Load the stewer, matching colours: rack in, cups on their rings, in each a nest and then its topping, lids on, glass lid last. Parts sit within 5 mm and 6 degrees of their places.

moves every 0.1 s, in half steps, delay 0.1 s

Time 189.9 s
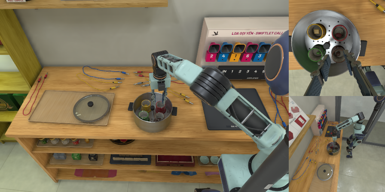C548 R512712434500600500598500518038e546612358

R462568517
R479568510
R494558504
R500546500e487522503
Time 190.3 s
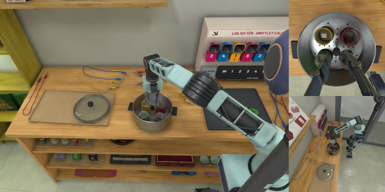C548 R505723437501600499598499517038e541622364

R500532500
R498520499
hold
hold
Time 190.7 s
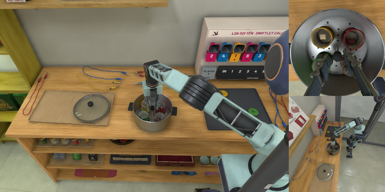C548 R504730437500600500598500517038e540625364

R500500500
hold
R500500500500500500480
R503500499
hold
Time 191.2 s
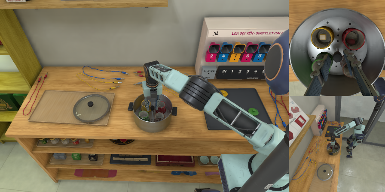C548 R504731437500600500598500517036e540626364

R502500501
hold
hold
R500498500500500500493
